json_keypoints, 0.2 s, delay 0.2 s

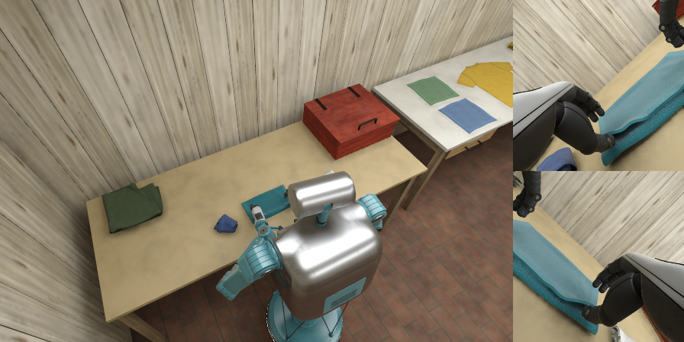R 443 -105 848, 49 4 -87, 87 7 50, 36, tips 15 21 124, 21 72 125, 4 72 125. L 442 95 849, 49 -3 -87, -87 5 -50, 35, tips 15 -22 124, 21 -72 125, 4 -72 125. Base. Camera -349 408 2299, 57 -24 -78, -43 -90 -4
{"right": {"points": [383.1, -109.1, 952.0, 418.4, -106.6, 834.0, 466.7, -102.7, 861.7], "thumb": [15.0, 21.3, 123.9], "index": [20.7, 72.0, 125.1], "middle": [4.0, 72.3, 125.0]}, "left": {"points": [382.5, 99.5, 953.7, 417.9, 96.6, 835.8, 465.7, 94.0, 863.1], "thumb": [15.1, -21.8, 124.3], "index": [21.4, -72.3, 125.1], "middle": [4.0, -71.8, 124.8]}, "base": [0.0, 0.0, 0.000]}

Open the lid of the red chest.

{"right": {"points": [373.5, -106.7, 963.5, 393.5, -106.2, 842.0, 445.2, -102.2, 863.4], "thumb": [14.7, 21.2, 124.1], "index": [20.7, 72.8, 125.4], "middle": [4.1, 71.6, 125.0]}, "left": {"points": [373.5, 97.7, 965.1, 393.4, 96.5, 843.6, 444.7, 93.5, 864.7], "thumb": [15.1, -21.6, 124.3], "index": [21.1, -73.2, 125.5], "middle": [4.0, -72.2, 124.7]}, "base": [0.1, -0.2, 0.000]}
